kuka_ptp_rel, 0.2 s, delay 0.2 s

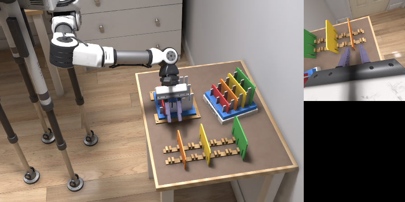R joints 76 106 -103 107 -123 86 108, 728 -353 900, 21 -69 -70, -95 -30 1, 28. Torso joints 579. Base. Camera 813 -1211 1881, -13 68 -72, 99 16 -3

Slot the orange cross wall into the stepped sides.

PTP_REL {A1 -0.35, A2 -0.65, A3 -0.39, A4 -3.12, A5 -0.24, A6 -1.67, A7 -2.08}
